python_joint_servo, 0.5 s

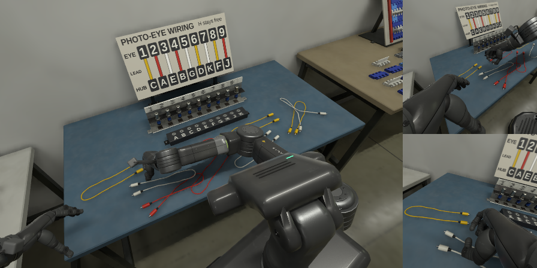R joints 80 11 -75 97 36 -85 104, 541 87 81, 12 41 -90, 96 -28 0, 8, tips 18 29 105, 19 61 106, 6 44 73, -10 40 65, -21 40 58. L joints 89 84 -73 99 123 -68 -5, 432 349 161, -20 -43 -88, -90 45 -1, 96, tips 15 12 123, 21 -106 124, 4 -106 125, -13 -107 122, -28 -104 102. Torso joints 241. Base. Camera 28 141 785, 57 -36 -74, -59 -81 -6
right.servo_j([1.391, 0.199, -1.311, 1.688, 0.623, -1.488, 1.811])
right.gripper.move(0.008)
right.move_thumb(0.018, 0.029, 0.105)
right.move_index(0.019, 0.061, 0.106)
right.move_middle(0.006, 0.044, 0.073)
right.move_ring(-0.010, 0.040, 0.065)
right.move_little(-0.021, 0.040, 0.058)
left.servo_j([1.556, 1.458, -1.275, 1.726, 2.141, -1.181, -0.087])
left.gripper.move(0.096)
left.move_thumb(0.015, 0.012, 0.123)
left.move_index(0.021, -0.106, 0.124)
left.move_middle(0.004, -0.106, 0.125)
left.move_ring(-0.013, -0.107, 0.122)
left.move_little(-0.028, -0.104, 0.102)
torso.move(0.241)
base.move(0.000, 0.000, 0.000)

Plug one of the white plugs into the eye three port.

right.servo_j([1.313, 0.058, -1.373, 1.487, 0.495, -1.368, 1.877])
right.gripper.move(0.013)
right.move_thumb(0.017, 0.027, 0.106)
right.move_index(0.017, 0.065, 0.107)
right.move_middle(0.006, 0.044, 0.074)
right.move_ring(-0.010, 0.040, 0.066)
right.move_little(-0.021, 0.039, 0.059)
left.servo_j([1.556, 1.455, -1.276, 1.718, 2.145, -1.191, -0.093])
